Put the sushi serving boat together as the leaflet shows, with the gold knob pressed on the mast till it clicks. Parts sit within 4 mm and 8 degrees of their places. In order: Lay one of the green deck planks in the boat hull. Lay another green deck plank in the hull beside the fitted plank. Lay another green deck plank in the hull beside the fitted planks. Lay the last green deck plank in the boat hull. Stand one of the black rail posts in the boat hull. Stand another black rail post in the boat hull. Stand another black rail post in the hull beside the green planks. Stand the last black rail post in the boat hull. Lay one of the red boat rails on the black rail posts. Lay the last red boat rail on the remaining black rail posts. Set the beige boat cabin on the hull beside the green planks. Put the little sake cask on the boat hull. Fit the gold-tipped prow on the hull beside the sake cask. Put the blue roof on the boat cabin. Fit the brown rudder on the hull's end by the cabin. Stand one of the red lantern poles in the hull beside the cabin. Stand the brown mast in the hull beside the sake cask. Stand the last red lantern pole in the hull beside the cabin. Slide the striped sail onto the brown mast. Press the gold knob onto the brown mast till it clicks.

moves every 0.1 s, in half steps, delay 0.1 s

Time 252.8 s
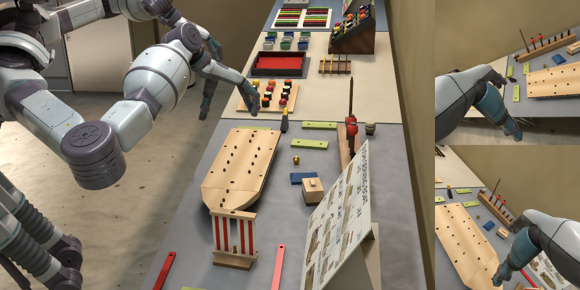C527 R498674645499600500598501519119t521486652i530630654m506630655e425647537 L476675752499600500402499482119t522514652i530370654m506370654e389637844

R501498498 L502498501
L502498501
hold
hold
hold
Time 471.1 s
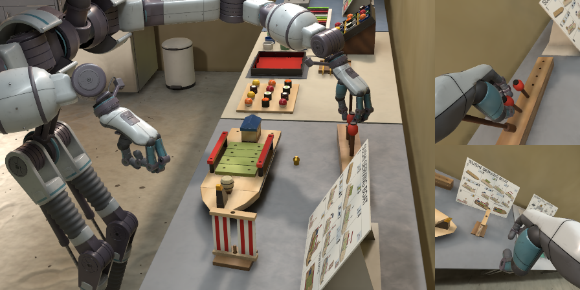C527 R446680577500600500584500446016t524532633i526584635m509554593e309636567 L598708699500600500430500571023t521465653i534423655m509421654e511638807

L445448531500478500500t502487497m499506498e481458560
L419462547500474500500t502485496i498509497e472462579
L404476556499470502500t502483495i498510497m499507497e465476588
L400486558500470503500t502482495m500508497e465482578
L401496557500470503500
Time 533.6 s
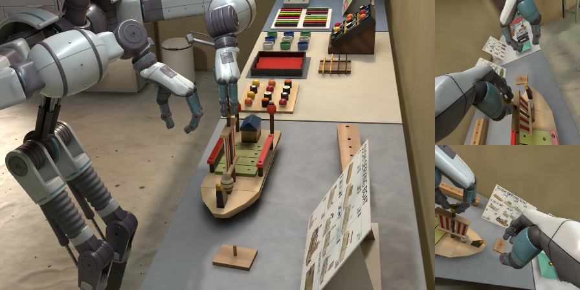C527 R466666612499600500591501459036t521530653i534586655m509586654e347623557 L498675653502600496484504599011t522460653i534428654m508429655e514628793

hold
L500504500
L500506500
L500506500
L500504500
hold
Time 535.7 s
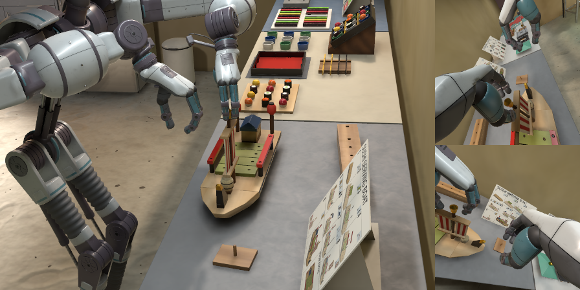C527 R467666612499600500591501459036t521530653i534586655m509586654e347623557 L499676653502600496484504599048t521478653i534409654m509408654e514628793

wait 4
L500498500
hold
L500498500
L500492500
L500482500
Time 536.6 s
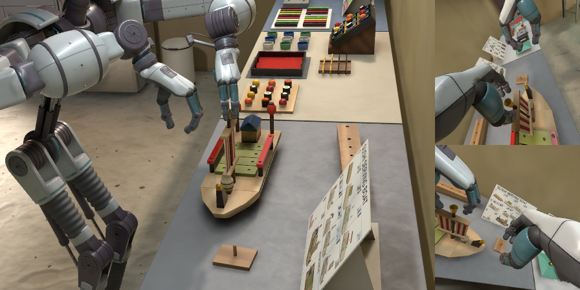C527 R467666612499600500591501459036t521530653i534586655m509586654e347623557 L499675653501600496484504599050t522477653i534407654m509407654e514628793

L501466506e498478506
L501450516500498500500e495468516
L506446539500494500500e492470539
L511458573500492500500e484480573
L515476598500490503500e478494595
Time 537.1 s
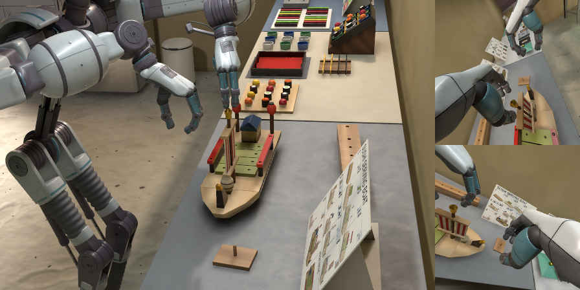C527 R467666612499600500591501459036t521530653i534586655m509586654e347623558 L499666656502600496483504598050t522477653i534407654m509407654e513623796

L517482609500490503500e470496609
L517492612502488501500e465504606
L519492610502488501500e458502608
L518498607502488501500e453506605
L518500607502490501500e447506603
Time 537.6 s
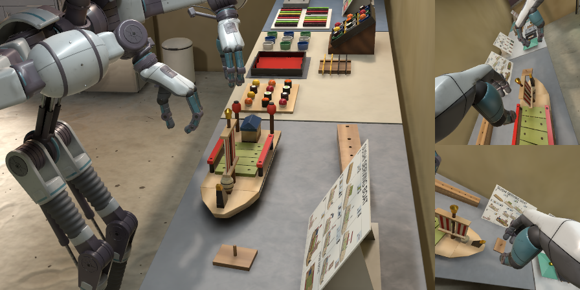C527 R467666612499600500591501459036t521530653i534586655m509586654e347623558 L503662683502600496473504596050t522477653i534407654m509407654e505622824

L517500609502490501500e441508601
L517500609503490502500e439508594
L514500599503490502500e440510585
L513500584502490501500e444508573
L512500565502492501500e453504557
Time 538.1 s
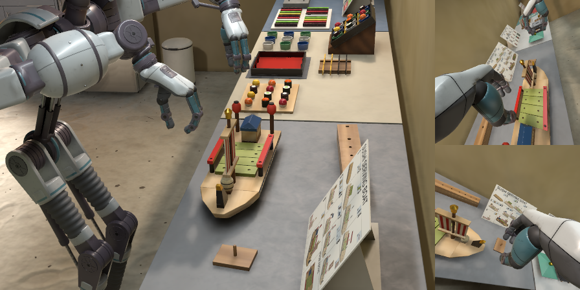C527 R467666612499600500591501459036t521530653i534586655m509586654e347623557 L507661711501600497464504593050t522477653i534407654m509407654e490625849

L509500546
L504500528503498500500
L502502514
hold
hold
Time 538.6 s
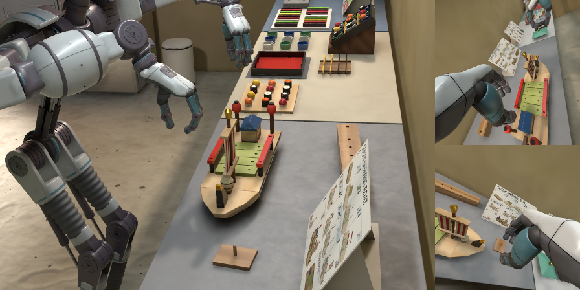C527 R466666612499600500591501459036t521530653i534586655m509586654e347623557 L509662722501600497461503592050t522477653i534407654m509407654e482626859

hold
hold
hold
hold
hold
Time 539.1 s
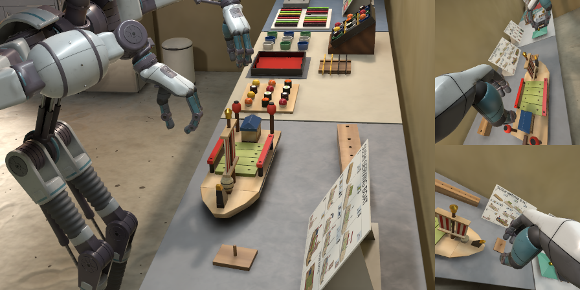C527 R467666612499600500591501459036t521530653i534586655m509586654e347623557 L509662722501600498460503592050t522477653i534407654m509407654e482625859

hold
hold
hold
hold
hold
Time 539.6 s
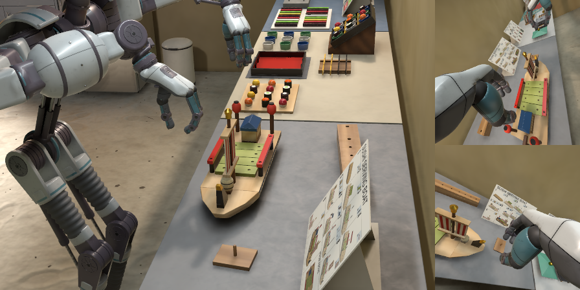C527 R467666612499600500591501459036t521530653i534586655m509586654e347623557 L509662722501600498460503592050t522477653i534407654m509407654e482625859

done
